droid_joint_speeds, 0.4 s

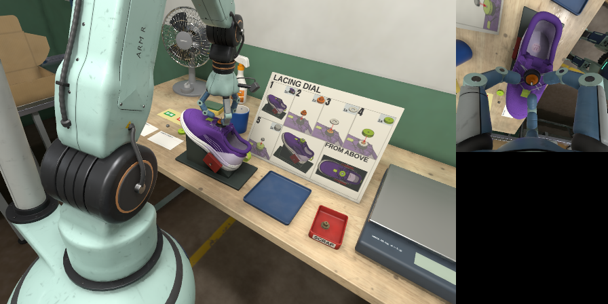R joints -14 13 115 -2 46 -158, 409 99 185, 1 0 -100, -99 13 -1, 41, tips 0 -29 132, 24 14 132, -24 14 132. Torso joints 306. Base. Camera -149 -314 572, 67 45 -59, 60 -80 6

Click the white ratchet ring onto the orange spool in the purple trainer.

[-0.23, 0.17, -0.52, -0.01, 0.37, 0.00, 0.71, 0.000, 0.000, 0.000, 0.000, 0.000, 0.000, 0.000, 0.000, 0.000, 0.000, 0.000, 0.000, 0.000]
